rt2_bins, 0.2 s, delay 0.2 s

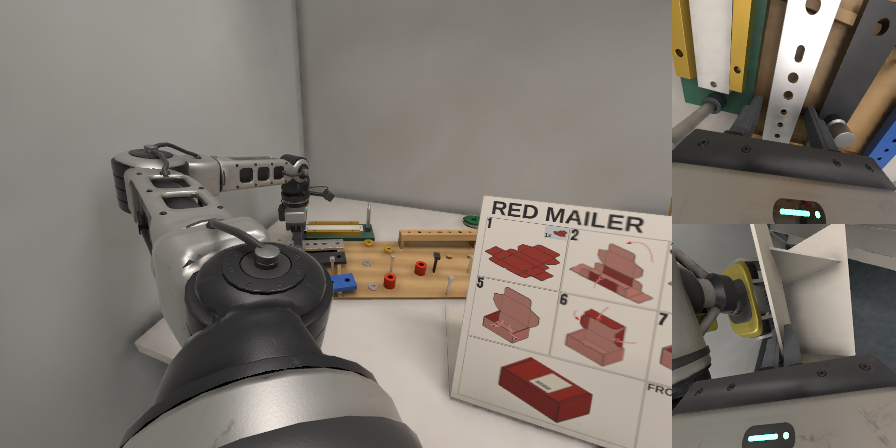R 242 -111 174, -46 35 -81, 87 0 -49, 3. L 133 669 28, 0 0 -100, -22 -97 0, 58. Base. Head 74 29. Camera 66 87 406, 25 84 -48, 96 -28 0

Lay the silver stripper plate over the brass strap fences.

0 128 128 128 128 128 128 255 128 128 128 128 128 128 180 128 128 128 128 128
